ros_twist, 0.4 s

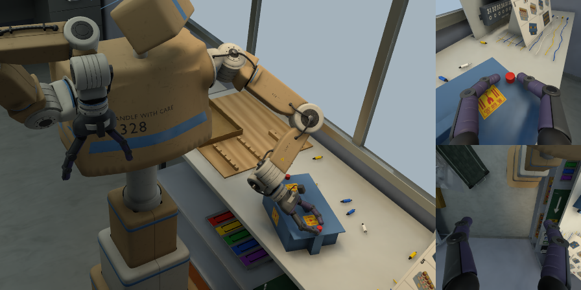R 266 -222 510, 0 0 -100, 0 100 0, 126, tips 0 -74 146, 0 74 147. L 392 424 113, 75 47 -46, 54 -84 0, 29, tips 0 24 146, 0 -22 146. Base. Camera 1111 -497 1222, -66 46 -59, 53 84 7

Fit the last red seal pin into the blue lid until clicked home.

right_twist: {linear: {x: -0.001, y: 0.001, z: 0.000}, angular: {x: 0.00, y: 0.00, z: 0.00}}
right_gripper: {position: 0.126}
right_thumb: {thumb_x: 0.000, thumb_y: 0.000, thumb_z: 0.000}
right_index: {index_x: 0.000, index_y: 0.000, index_z: 0.000}
left_twist: {linear: {x: 0.005, y: 0.000, z: 0.018}, angular: {x: -0.44, y: 0.42, z: 0.24}}
left_gripper: {position: 0.030}
left_thumb: {thumb_x: 0.000, thumb_y: 0.000, thumb_z: 0.000}
left_index: {index_x: 0.000, index_y: 0.000, index_z: 0.000}
cmd_vel: {linear: {x: 0.000, y: 0.000}, angular: {z: 0.000}}
